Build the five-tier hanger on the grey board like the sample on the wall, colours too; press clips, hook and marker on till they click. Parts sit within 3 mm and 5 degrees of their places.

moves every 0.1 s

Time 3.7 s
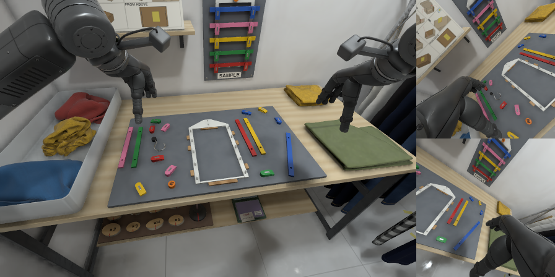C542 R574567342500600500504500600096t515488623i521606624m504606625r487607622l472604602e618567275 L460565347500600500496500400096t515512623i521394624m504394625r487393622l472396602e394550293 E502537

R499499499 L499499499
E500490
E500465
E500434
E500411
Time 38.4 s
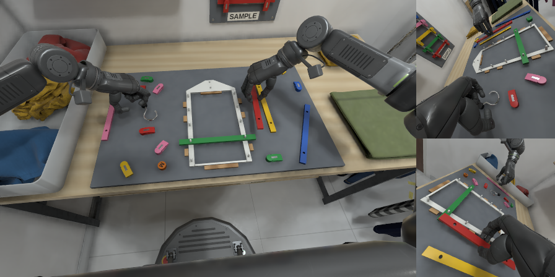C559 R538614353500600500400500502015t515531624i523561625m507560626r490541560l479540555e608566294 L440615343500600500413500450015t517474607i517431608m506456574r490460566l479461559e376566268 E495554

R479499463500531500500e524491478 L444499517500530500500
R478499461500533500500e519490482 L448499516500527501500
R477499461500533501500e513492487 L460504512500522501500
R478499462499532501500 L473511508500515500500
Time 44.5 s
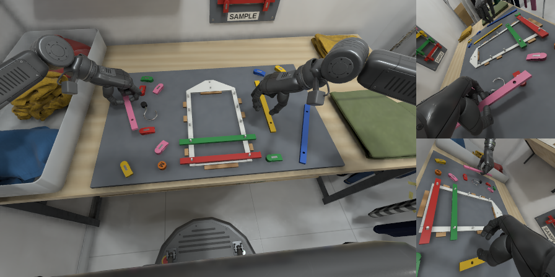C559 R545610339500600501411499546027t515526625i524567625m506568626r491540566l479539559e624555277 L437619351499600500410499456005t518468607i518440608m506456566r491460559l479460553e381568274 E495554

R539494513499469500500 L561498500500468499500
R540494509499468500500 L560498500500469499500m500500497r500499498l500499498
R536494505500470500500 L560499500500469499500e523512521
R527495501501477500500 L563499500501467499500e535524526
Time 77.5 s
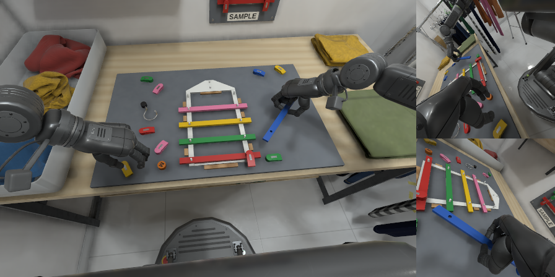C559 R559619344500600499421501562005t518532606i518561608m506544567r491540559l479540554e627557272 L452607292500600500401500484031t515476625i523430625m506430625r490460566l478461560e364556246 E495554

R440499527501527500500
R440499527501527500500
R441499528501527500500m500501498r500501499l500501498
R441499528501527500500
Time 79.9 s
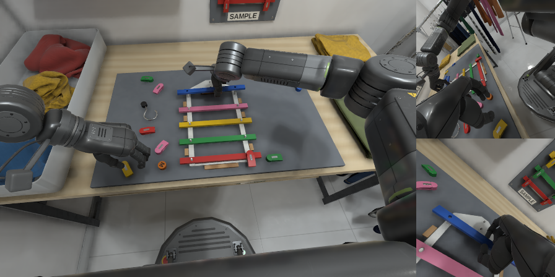C559 R507623369500600500490500600006t518532606i518561608m506545562r490542556l478541551e581564310 L453607292500600500401500484031t515476625i523430625m506430625r490460566l478461560e365556247 E495554

R501500499
R503502499502499503500
R504505499503498505500
R504505499
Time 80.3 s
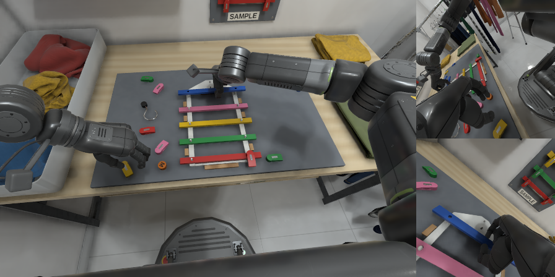C559 R508624369497600502489497599006t518532606i518561608m506545562r490542556l478541551e584565309 L453607292500600500401500484031t515476625i523430625m506430625r490460566l478461560e365556247 E495554

R501504499
R500503500
R500503500
hold
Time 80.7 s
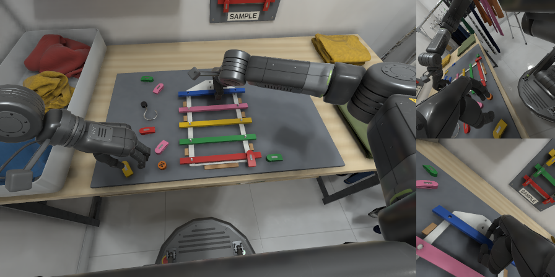C559 R508626369496600503489497599006t518532606i518561608m506545562r490542556l478541551e584567309 L453607292500600500401500484031t515476625i523430625m506430625r490460566l478461560e365556247 E495554

R501500499
hold
hold
R501499499
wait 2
R501502499
R501505499t499504498i501494497r500501500
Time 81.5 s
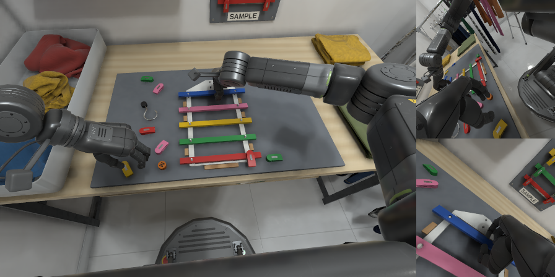C559 R508627369496600503489497599006t518532606i518561608m506545562r490542556l478541551e584567309 L453607292500600500401500484031t515476625i523430625m506430625r490460566l478461560e365556247 E495554

R501506499t500501499i501498499
R500504499t500499500i500501500r500499500
Rt500498500r500499500
Rt500497500i499502500
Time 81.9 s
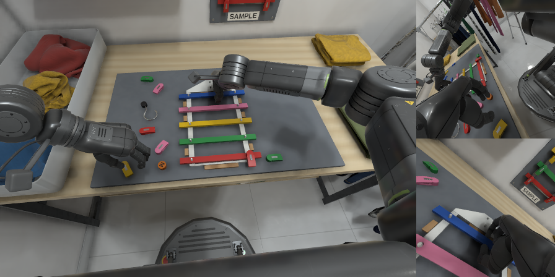C559 R508629369496600503489497599008t518530606i518562608m506545562r490542556l478541551e583568309 L453607292500600500401500484031t515476625i523430625m506430625r490460566l478461560e365556247 E495554

Rt500497500i500502500
R501497500t499495500i499506500m500499502r500500501l500499501
R501488500t499497500m500499505r500498503l501497503
R501478500m500499506r500499506l501498505
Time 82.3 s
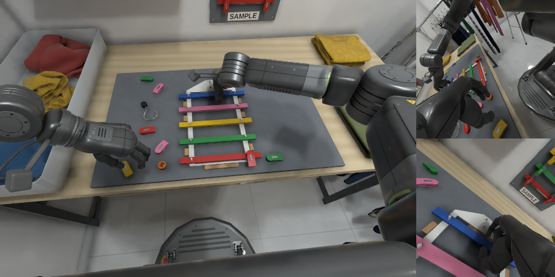C559 R508627369496600503489497599015t517526606i517567608m506544564r490541557l478540552e584568309 L453607292500600500401500484031t515476625i523430625m506430625r490460566l478461560e365556247 E495554

R500473505500503499500m500500506r500499504e496484504
R499474512500507498500m500500506r500500503l500500503e487485507
R496473524499513497500m500499505r500500502l500500504e473484511
R494474532498517497500m500499504e462485513
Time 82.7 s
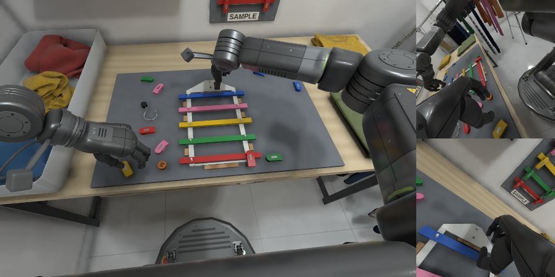C559 R507617375498600502498497600015t517526606i517568608m506544572r490540562l479539557e579562312 L453607292500600500401500484031t515476625i523430625m506430625r490460566l478461560e365556247 E495554

R495480529498515498500r500500502
R497489519498511500500r500500502
R500496509r500500502l500500501
R501498503500502500500r500500502
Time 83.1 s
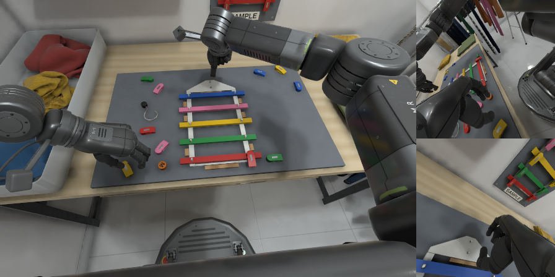C559 R506612383500600499514501599015t517526606i517568608m506543574r490540565l478539559e569559314 L453607292500600500401500484031t515476625i523430625m506430625r490460566l478461560e365556246 E495554

hold
hold
hold
B500502505
B500509518
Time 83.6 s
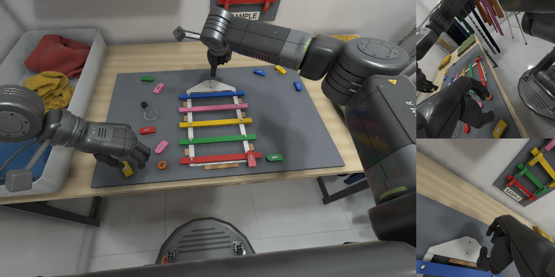C559 R506612384500600500515500599015t517526606i517568608m506543574r490540566l478539560e568559315 L453607292500600500401500484031t515476625i523430625m506430625r490460566l478461560e365556246 E495554

B501519537
R497499498 B501527552
B500530559
B500529557
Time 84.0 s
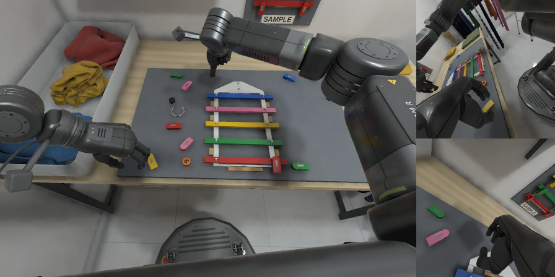C559 R505612383500600499514501599015t517526606i517568608m506543574r490540566l478539560e568559314 L452607291500600500401500484031t515476625i523430625m506430625r490460566l478461560e365556246 E495554

B500525548
B501517532
L505498500500500501500 B500506513
hold
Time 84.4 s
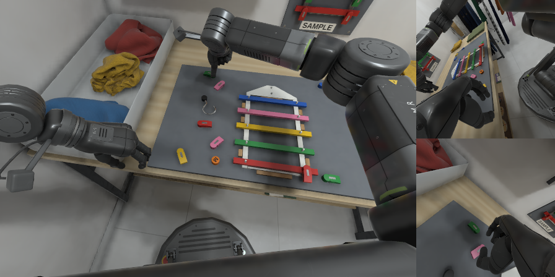C559 R506612383501600500514500599015t517526606i517568608m506543574r490540566l478539560e570559315 L454607292501600500401501484031t515476625i523430625m506430625r490460566l478461560e367556247 E495554

hold
hold
hold
hold
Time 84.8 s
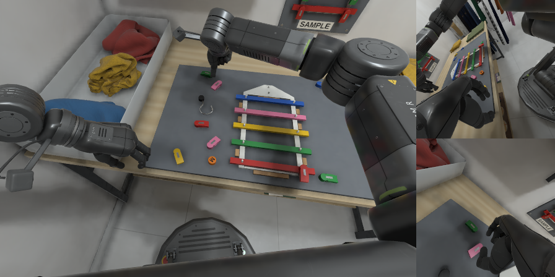C559 R505612383500600500514500599015t517526606i517568608m506543574r490540566l478539560e568559314 L452607292500600500401500484031t515476625i523430625m506430625r490460566l478461560e364556247 E495554

hold
hold
hold
R509498496500496500500 L507501503500499500500
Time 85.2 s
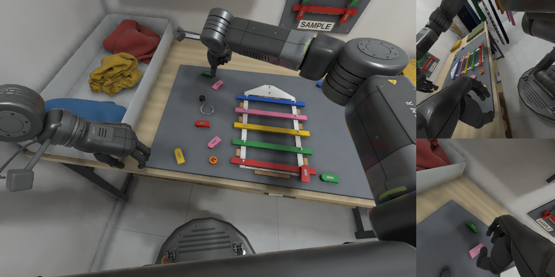C559 R506612383500600500515500599015t517526606i517568608m506543574r490540566l478539560e568559314 L453607292500600500401500484031t515476625i523430625m506430625r490460566l478461560e365556247 E495554

R517497492500491500500t500497500i500502500 L515503509500497500500
R535496487500483500500 L528507518500494500500
R550496482500476501500t500498500 L540510526500491500500
R563494478500470501500e575496468 L547512530500490500500
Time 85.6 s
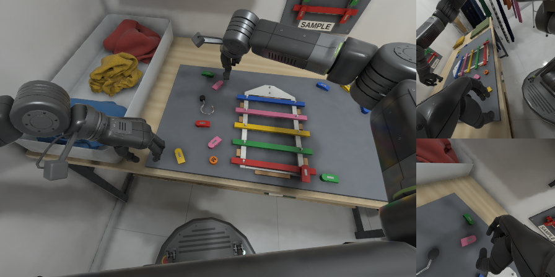C559 R518611379501600500493500600018t517523606i517570608m506543574r490540566l478539560e586559310 L463610299500600500403500476031t515476625i523430625m506430625r490460566l478461560e370559259 E495554

R567493475500466501500e573494460 L546513530501490500500
R568492474500465500500 L535514522501493500500
R566492474500466500500 L522515514501495500500
R562493475499468501500 L509512506
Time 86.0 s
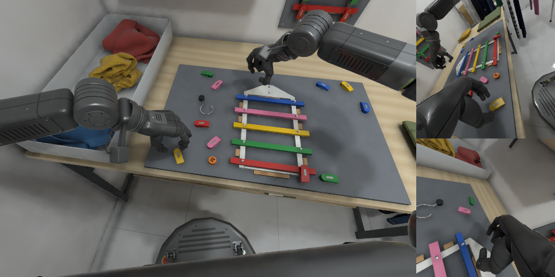C559 R544609369501600500449500586019t517523606i517570608m506543574r490540566l478539560e611557292 L476616308500600499406500466031t515476625i523430625m506430625r490460566l478461560e380564275 E495554

R557493477499470501500 L502506502
R543495483500477501500 L499502500
R528496489500484500500
R513498495
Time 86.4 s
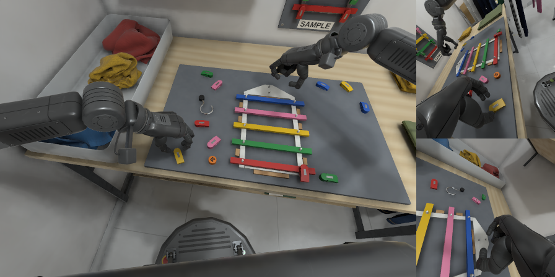C559 R561607363499600501425499567019t517523606i517570608m506543574r490540566l478539560e621558281 L477618309500600500406500466031t515476625i523430625m506430625r490460566l478461560e381565276 E495554

R504498498500497500500
hold
hold
hold
hold
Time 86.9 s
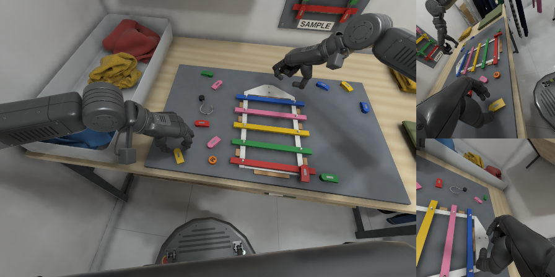C559 R563607362499600500422499563019t517523606i517570608m506543574r490540566l478539560e621558281 L477618309500600500406500466031t515476625i523430625m506430625r490460566l478461560e381565276 E495554

hold
R498499499 L498499499
hold
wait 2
L500505500500499500500
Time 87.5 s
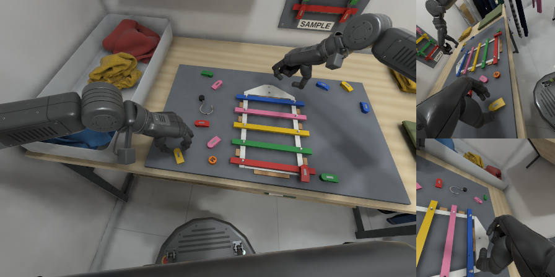C559 R563607362500600500422499563019t517523606i517570608m506543574r490540566l478539560e621558281 L477618309500600500406500466031t515476625i523430625m506430625r490460566l478461560e380565275 E495554

L500511500
L499516499500499500500
L499517499t500496500i500502500m500503500e501505499
L499515499t500494500i500504500m500505500
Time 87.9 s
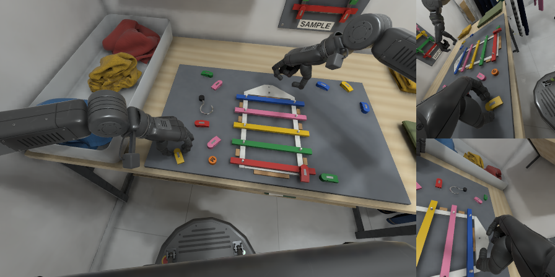C559 R563607362500600500422499563019t517523606i517570608m506543574r490540566l478539560e621558281 L477624309500600500407500464030t515476625i523430625m506430625r490460566l478461560e381568275 E495554

L500509499t500494500i500504500m500505500
L499505499t500494500i500504500m500505500
Lt500495500i500504500m500505500
Lt500494499i500504500m500505500
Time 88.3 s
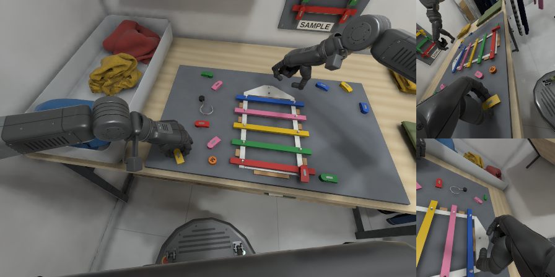C559 R563607362500600500422499563019t517523606i517570608m506543574r490540566l478539560e621558281 L477627309500600500407500464019t515470625i523435625m506436626r490460566l478461560e381569275 E495554

Lt500498499i500504500m500501500
Lt500494498i500501500m500502499
L500499499t501487496i499504498m499505497r500500498l500500498
L500494499t501480494i499506498m499508497r500500497l501500497
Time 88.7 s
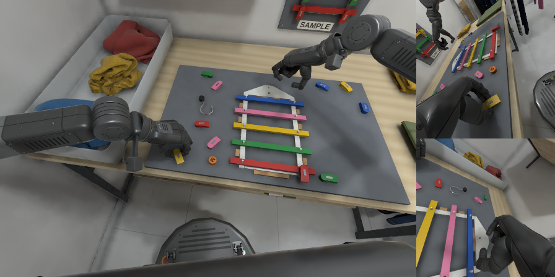C559 R563608362500600500422499563019t517523606i517570608m506543574r490540566l478539560e621558281 L477627309500600500407500464017t515469625i524437625m506438625r490460565l478461559e381569275 E495554

L501488499i499507498m499508497
L506480502500502500500t501487497i499506499m500506498r500500497l501499497
L514476506500504500500t501489497i499507498m500507497r500500497
L530477512500509500500l500500498
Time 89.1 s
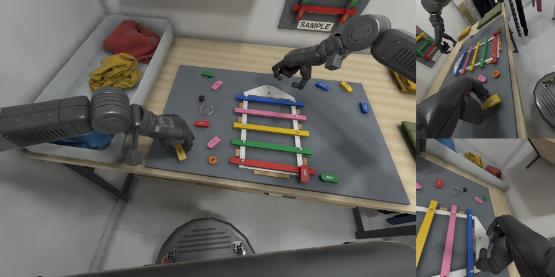C559 R563607362500600500422499563019t517523606i517570608m506543574r490540566l478539560e621558281 L480620310500600500406500467016t515468625i523436626m506437626r490460561l479460555e383566278 E495554

L543483518500512500500r500500497l500500498
L553491523500515500500
L558496525500516500500t501486496r500499497l500499498e558500540
L561498526500517500500t501484495i499507498m500508497l500499498e564501536
